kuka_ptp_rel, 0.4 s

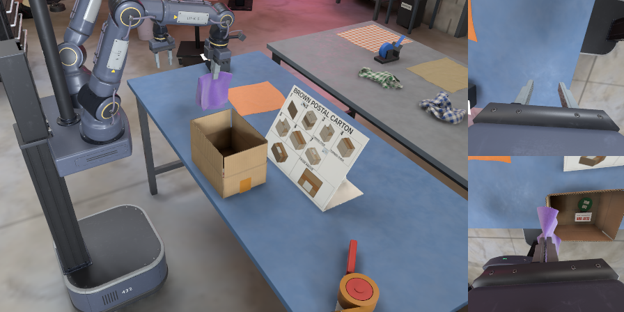R joints -18 21 -26 81 -4 83 -6, 466 -268 362, -8 12 -99, 1 -99 -13, 3. L joints -19 35 -33 100 -2 46 -96, 474 263 183, 0 0 -100, -100 -1 0, 51. Torso joints 589. Base. Camera -181 -1525 1083, 40 68 -61, 87 -50 1

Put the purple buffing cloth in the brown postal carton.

R: PTP_REL {A1 5.36, A2 1.27, A3 -0.63, A4 0.08, A5 1.98, A6 -1.81, A7 -5.50}
R: GRIP(4.0)
